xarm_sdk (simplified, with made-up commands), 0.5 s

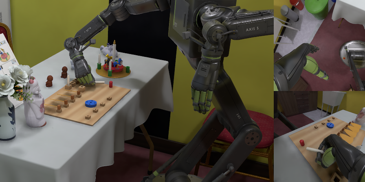R 387 -316 758, -50 8 -86, 15 99 0, 2, tips 17 32 106, 19 54 108, 7 44 67, -10 42 60, -22 40 54. L 142 430 1029, -47 -32 -82, -68 -47 57, 96, tips 15 12 123, 21 -106 124, 4 -106 125, -13 -107 122, -28 -104 102. Base. Camera 721 1685 1635, -24 -88 -41, -97 24 6
right.set_servo_cartesian([387.5, -316.1, 757.6, 179.7, -30.3, 171.7])
right.set_gripper_position(16)
right.move_thumb(16.8, 32.4, 106.1)
right.move_index(18.8, 54.4, 107.8)
right.move_middle(6.7, 43.9, 67.4)
right.move_ring(-9.9, 41.9, 59.8)
right.move_little(-21.8, 40.2, 54.1)
left.set_servo_cartesian([141.5, 430.0, 1029.2, 145.6, 0.2, -55.3])
left.set_gripper_position(850)
left.move_thumb(15.1, 12.0, 123.1)
left.move_index(21.1, -105.7, 124.2)
left.move_middle(4.0, -106.2, 125.3)
left.move_ring(-12.5, -106.9, 121.5)
left.move_little(-28.1, -104.4, 102.2)
base.move(0.0, 0.0, 0.0)

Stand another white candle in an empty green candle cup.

right.set_servo_cartesian([384.6, -318.5, 788.4, 179.7, -30.3, 171.7])
right.set_gripper_position(2)
right.move_thumb(16.7, 33.3, 105.3)
right.move_index(19.0, 51.7, 106.3)
right.move_middle(6.6, 43.9, 66.9)
right.move_ring(-10.0, 41.8, 59.0)
right.move_little(-21.6, 40.2, 54.1)
left.set_servo_cartesian([141.5, 430.0, 1029.2, 145.7, 0.2, -55.3])
base.move(0.0, 0.1, 0.0)
